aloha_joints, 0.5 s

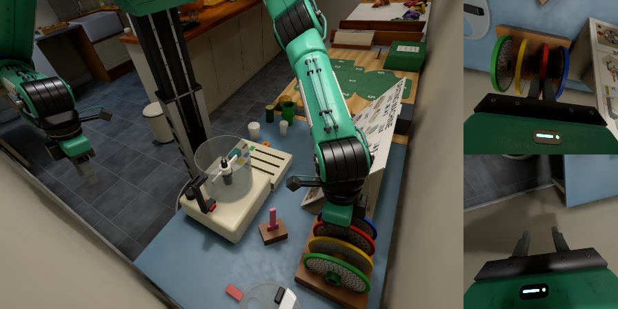R joints -41 31 10 135 18 -93 88, 231 -413 249, 4 -20 -98, 96 28 -1, 46. L joints 45 -5 -54 38 23 -68 64, 690 17 128, 18 8 -98, -41 91 0, 8. Torso joints 945. Base. Camera 778 -278 628, -64 34 -69, 58 81 -13
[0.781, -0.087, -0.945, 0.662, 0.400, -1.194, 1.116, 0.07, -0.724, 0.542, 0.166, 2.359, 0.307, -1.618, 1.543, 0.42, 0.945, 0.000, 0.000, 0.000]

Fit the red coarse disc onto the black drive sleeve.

[0.736, 0.084, -0.937, 1.147, 0.436, -1.432, 1.183, 0.00, -0.560, 0.491, -0.043, 2.405, 0.263, -1.640, 1.516, 0.40, 0.944, 0.000, 0.000, 0.000]
